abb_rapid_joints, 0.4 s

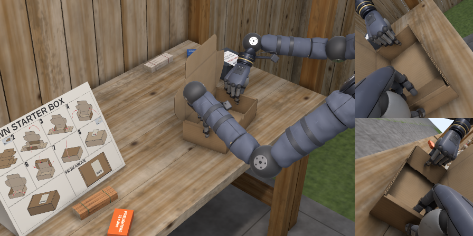R joints 53 15 -52 61 85 -74 -67, 577 -17 51, -1 10 -100, -9 99 10, 1, tips 13 31 124, 17 49 123, 6 46 62, -10 42 56, -22 42 51. L joints 34 26 -18 83 65 -94 -61, 545 213 65, -1 5 -100, -17 98 5, 15, tips 16 -25 124, 16 -66 124, 6 -44 70, -10 -41 62, -21 -39 56. Torso joints 733. Base. Camera -267 1485 1180, 49 -65 -58, -80 -60 1
T_ROB_R: MoveAbsJ [53.4,14.8,-51.5,61.1,85.1,-74.3,-67.0], vmax, fine, tool0;
T_ROB_R: g_MoveTo 1.1;
T_ROB_R: Set_thumb [13.3,31.4,123.9];
T_ROB_R: Set_index [17.2,49.0,123.4];
T_ROB_R: Set_middle [6.1,46.0,62.3];
T_ROB_R: Set_ring [-10.1,42.1,56.4];
T_ROB_R: Set_little [-21.8,41.6,51.4];
T_ROB_L: MoveAbsJ [34.4,26.3,-17.8,82.8,64.5,-94.1,-60.5], vmax, fine, tool0;
T_ROB_L: g_MoveTo 14.6;
T_ROB_L: Set_thumb [16.3,-25.1,123.7];
T_ROB_L: Set_index [16.2,-65.7,124.3];
T_ROB_L: Set_middle [6.5,-43.7,70.1];
T_ROB_L: Set_ring [-9.8,-40.8,62.1];
T_ROB_L: Set_little [-21.1,-39.4,56.2];
Set_torso [732.6];
Set_base [0.0,0.0,0.0];

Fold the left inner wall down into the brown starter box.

T_ROB_R: MoveAbsJ [52.7,14.1,-51.6,59.0,85.4,-73.9,-68.8], vmax, fine, tool0;
T_ROB_R: g_MoveTo 0.0;
T_ROB_R: Set_thumb [18.8,65.8,108.4];
T_ROB_R: Set_index [23.1,22.6,106.6];
T_ROB_R: Set_middle [6.1,44.9,62.6];
T_ROB_R: Set_ring [-10.6,41.6,56.9];
T_ROB_R: Set_little [-21.2,40.8,52.1];
T_ROB_L: MoveAbsJ [31.6,25.9,-11.5,79.5,71.8,-91.8,-66.9], vmax, fine, tool0;
T_ROB_L: g_MoveTo 0.0;
T_ROB_L: Set_thumb [16.3,-40.8,120.0];
T_ROB_L: Set_index [16.8,-55.7,121.9];
T_ROB_L: Set_middle [6.5,-43.7,67.5];
T_ROB_L: Set_ring [-9.8,-41.3,60.3];
T_ROB_L: Set_little [-21.1,-40.4,55.1];
